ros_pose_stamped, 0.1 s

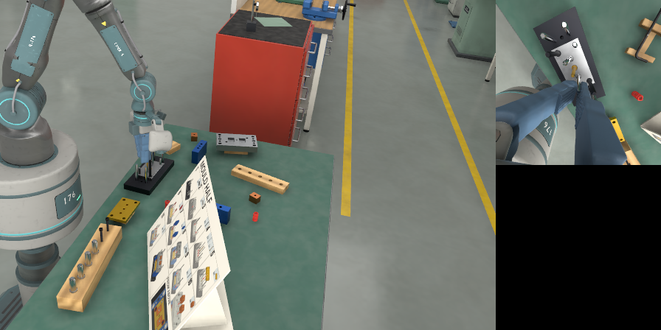R 364 124 90, 1 0 -100, 74 -67 1, 4. Base. Camera 906 -1093 924, -14 83 -53, 97 23 11
pose: {position: {x: 0.3643, y: 0.1239, z: 0.0897}, orientation: {x: 0.913, y: 0.408, z: 0.004, w: 0.002}}
gripper: {position: 0.0043}
base: {forward: 0.0000, left: 0.0000, turn_left: 0.000}

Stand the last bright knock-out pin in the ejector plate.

pose: {position: {x: 0.3640, y: 0.1241, z: 0.0896}, orientation: {x: 0.913, y: 0.408, z: 0.004, w: 0.001}}
gripper: {position: 0.0193}
base: {forward: 0.0001, left: 0.0001, turn_left: 0.000}
